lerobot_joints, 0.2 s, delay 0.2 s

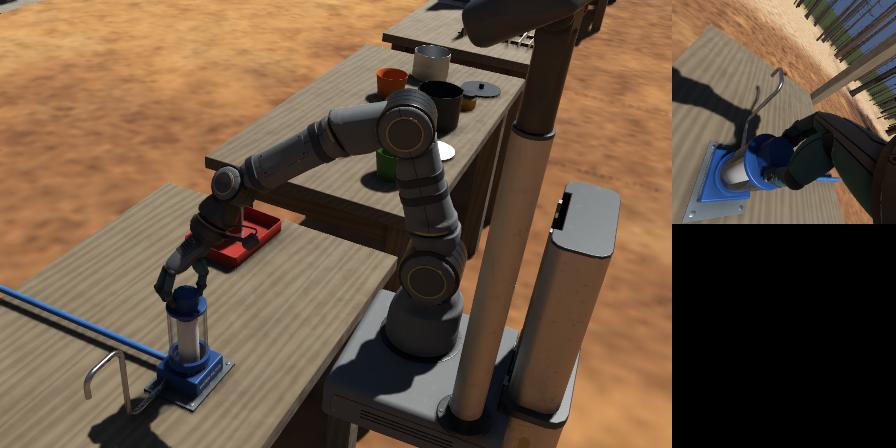R joints -4 9 9 117 43 33 -74, 448 167 197, -1 -1 -100, 58 81 -2, 36, tips 11 15 104, 18 64 105, 3 63 105. Torso joints 568. Base. Camera -116 993 1003, 28 -79 -55, -92 -38 7
{"j1.pos": -4.4, "j2.pos": 9.5, "j3.pos": 8.6, "j4.pos": 116.5, "j5.pos": 42.6, "j6.pos": 33.3, "j7.pos": -73.9, "grip.pos": 44, "thumb_x.pos": 11.2, "thumb_y.pos": 15.2, "thumb_z.pos": 104.4, "index_x.pos": 17.6, "index_y.pos": 64.3, "index_z.pos": 105.2, "middle_x.pos": 2.6, "middle_y.pos": 62.8, "middle_z.pos": 105.0, "t1.pos": 567.7, "forward.pos": 0.0, "left.pos": 0.0, "turn_left.pos": 0.0}

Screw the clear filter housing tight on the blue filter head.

{"j1.pos": -21.5, "j2.pos": 3.6, "j3.pos": 0.2, "j4.pos": 123.9, "j5.pos": -0.5, "j6.pos": 15.9, "j7.pos": 0.3, "grip.pos": 26, "thumb_x.pos": 16.9, "thumb_y.pos": 41.2, "thumb_z.pos": 96.9, "index_x.pos": 16.9, "index_y.pos": 47.5, "index_z.pos": 101.2, "middle_x.pos": 3.7, "middle_y.pos": 55.8, "middle_z.pos": 103.0, "t1.pos": 567.6, "forward.pos": -0.1, "left.pos": 0.1, "turn_left.pos": 0.0}
